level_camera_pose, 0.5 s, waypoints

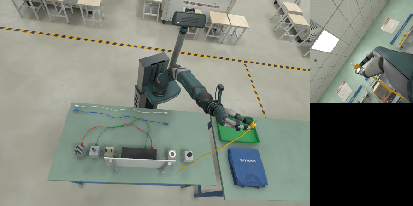R 399 490 231, 75 -43 -51, -65 -32 -69, 0, tips 16 41 124, 15 66 125, 7 45 63. Base. Camera 2248, 12 85 51, 99 -14 0
R600622308575457449435468431000t500500500i500500500m500500500 B500500500

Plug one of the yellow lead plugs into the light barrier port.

R597606314573449454433462436000t503524489i504474490
